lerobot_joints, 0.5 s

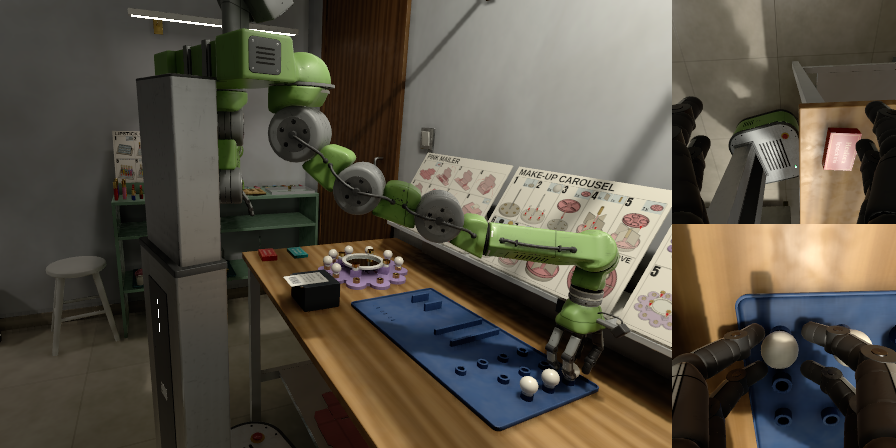R joints 49 51 11 25 147 106 -71, 472 -655 47, 0 0 -100, -98 21 0, 29, tips 18 -23 147, 18 22 147, -18 22 147, -18 -23 147. L joints 63 -16 80 52 111 158 -150, 270 562 152, 0 0 -100, 95 -31 0, 126, tips 18 74 147, 18 -74 147, -18 -74 147, -18 74 147. Torso joints 694. Base. Camera -416 -949 539, 61 76 -25, 79 -62 4
{"right_j1.pos": 49.4, "right_j2.pos": 51.4, "right_j3.pos": 10.8, "right_j4.pos": 25.2, "right_j5.pos": 146.6, "right_j6.pos": 105.6, "right_j7.pos": -70.9, "right_grip.pos": 23, "right_thumb_x.pos": 17.9, "right_thumb_y.pos": -22.8, "right_thumb_z.pos": 147.2, "right_index_x.pos": 18.4, "right_index_y.pos": 22.4, "right_index_z.pos": 146.6, "right_middle_x.pos": -18.4, "right_middle_y.pos": 22.1, "right_middle_z.pos": 146.8, "right_ring_x.pos": -18.4, "right_ring_y.pos": -22.8, "right_ring_z.pos": 147.0, "left_j1.pos": 62.8, "left_j2.pos": -15.9, "left_j3.pos": 80.3, "left_j4.pos": 52.1, "left_j5.pos": 111.3, "left_j6.pos": 157.9, "left_j7.pos": -149.6, "left_grip.pos": 100, "left_thumb_x.pos": 18.4, "left_thumb_y.pos": 74.0, "left_thumb_z.pos": 146.6, "left_index_x.pos": 18.4, "left_index_y.pos": -74.1, "left_index_z.pos": 146.5, "left_middle_x.pos": -18.4, "left_middle_y.pos": -74.1, "left_middle_z.pos": 146.5, "left_ring_x.pos": -18.4, "left_ring_y.pos": 74.1, "left_ring_z.pos": 146.5, "t1.pos": 694.5, "forward.pos": 0.0, "left.pos": 0.0, "turn_left.pos": 0.0}

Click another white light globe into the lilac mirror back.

{"right_j1.pos": 49.1, "right_j2.pos": 52.9, "right_j3.pos": 9.4, "right_j4.pos": 24.4, "right_j5.pos": 147.1, "right_j6.pos": 104.6, "right_j7.pos": -70.1, "right_grip.pos": 23, "right_thumb_x.pos": 17.9, "right_thumb_y.pos": -22.7, "right_thumb_z.pos": 147.2, "right_index_x.pos": 18.4, "right_index_y.pos": 22.3, "right_index_z.pos": 146.6, "right_middle_x.pos": -18.4, "right_middle_y.pos": 21.8, "right_middle_z.pos": 146.7, "right_ring_x.pos": -18.4, "right_ring_y.pos": -22.5, "right_ring_z.pos": 147.0, "left_j1.pos": 62.8, "left_j2.pos": -15.9, "left_j3.pos": 80.3, "left_j4.pos": 52.1, "left_j5.pos": 111.3, "left_j6.pos": 157.9, "left_j7.pos": -149.6, "left_grip.pos": 100, "left_thumb_x.pos": 18.4, "left_thumb_y.pos": 74.0, "left_thumb_z.pos": 146.6, "left_index_x.pos": 18.4, "left_index_y.pos": -74.1, "left_index_z.pos": 146.5, "left_middle_x.pos": -18.4, "left_middle_y.pos": -74.1, "left_middle_z.pos": 146.5, "left_ring_x.pos": -18.4, "left_ring_y.pos": 74.1, "left_ring_z.pos": 146.5, "t1.pos": 694.5, "forward.pos": 0.0, "left.pos": 0.0, "turn_left.pos": 0.0}
